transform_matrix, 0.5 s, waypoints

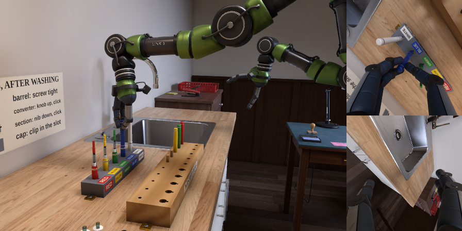R 393 -339 201, 67 -27 -70, 64 -27 72, 126, tips 0 -75 146, 12 74 147, -12 74 147. L 718 186 144, 19 -19 -96, -70 66 -27, 1, tips 0 9 144, 12 -10 146, -12 -7 145. Base. Camera 306 1034 365, 27 -94 -20, -96 -28 2
right matrix: 0.377 0.644 0.666 0.393 0.926 -0.265 -0.268 -0.339 0.004 0.718 -0.696 0.201; gripper: 0.126; thumb: 0.000 -0.075 0.146; index: 0.012 0.074 0.147; middle: -0.012 0.074 0.147
left matrix: -0.685 -0.702 0.195 0.718 -0.728 0.659 -0.188 0.186 0.004 -0.271 -0.963 0.144; gripper: 0.001; thumb: 0.000 0.009 0.144; index: 0.012 -0.010 0.146; middle: -0.012 -0.007 0.145
base: 0.000 0.000 0.000

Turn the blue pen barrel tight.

right matrix: 0.377 0.643 0.666 0.393 0.926 -0.265 -0.268 -0.339 0.005 0.718 -0.696 0.201
left matrix: -0.898 0.423 -0.121 0.723 0.440 0.864 -0.245 0.187 0.001 -0.273 -0.962 0.144; gripper: 0.000; thumb: 0.000 0.000 0.140; index: 0.012 -0.002 0.143; middle: -0.012 -0.001 0.143
